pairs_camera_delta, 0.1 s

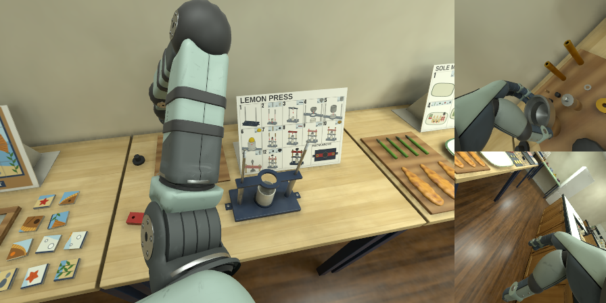R 449 340 187, 0 69 72, 100 0 0, 81, tips 13 -8 103, 20 86 105, 5 88 106, -9 34 55. L -190 -72 748, -1 69 73, 31 69 -65, 54, tips 13 -4 105, 20 -70 105, 5 -71 105, -8 -36 46. Base. Head 65 46. Camera 1482, 0 -69 -72

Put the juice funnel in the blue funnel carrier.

R: position x=+1 y=+0 z=+0 thumb thumb_x=+0 thumb_y=+0 thumb_z=+0 index index_x=+0 index_y=+2 index_z=+0 middle middle_x=+0 middle_y=+0 middle_z=+0 ring ring_x=+0 ring_y=+0 ring_z=+0 | L: position x=+22 y=-2 z=-7 rotation rx=-0.1 ry=+6.2 rz=+6.5 grip=-15 thumb thumb_x=+0 thumb_y=-11 thumb_z=+0 index index_x=-1 index_y=+6 index_z=+0 middle middle_x=+0 middle_y=+5 middle_z=-1 ring ring_x=+0 ring_y=+0 ring_z=+0 | base forward=+0 left=+0 turn_left=+0.0
